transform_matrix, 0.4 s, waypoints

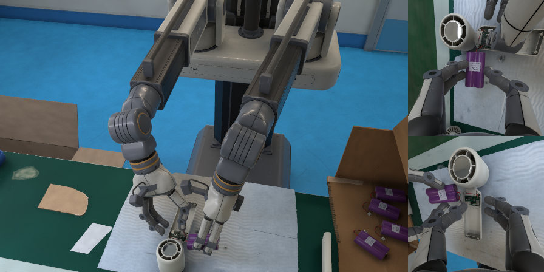R 717 -98 806, 28 35 -89, -2 -93 -37, 30, tips 0 -24 145, 12 23 147, -12 23 147. L 740 -20 815, 22 -25 -94, -97 -2 -23, 28, tips 0 22 145, 12 -21 146, -12 -25 146. Camera 1151 61 1503, -72 -14 -68, -18 98 -1
right matrix: 0.960 -0.023 0.279 0.717 -0.125 -0.927 0.353 -0.098 0.250 -0.373 -0.893 0.806; gripper: 0.030; thumb: 0.000 -0.024 0.145; index: 0.012 0.023 0.147; middle: -0.012 0.023 0.147
left matrix: -0.036 -0.974 0.223 0.740 -0.968 -0.021 -0.249 -0.020 0.248 -0.225 -0.942 0.815; gripper: 0.028; thumb: 0.000 0.022 0.145; index: 0.012 -0.021 0.146; middle: -0.012 -0.025 0.146

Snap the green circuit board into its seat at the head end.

right matrix: 0.960 -0.023 0.279 0.717 -0.125 -0.927 0.353 -0.103 0.250 -0.373 -0.893 0.799; thumb: 0.000 -0.024 0.146
left matrix: -0.041 -0.973 0.226 0.740 -0.968 -0.017 -0.250 -0.020 0.247 -0.229 -0.942 0.815; gripper: 0.013; thumb: 0.000 0.010 0.141; index: 0.012 -0.016 0.145; middle: -0.012 -0.011 0.141
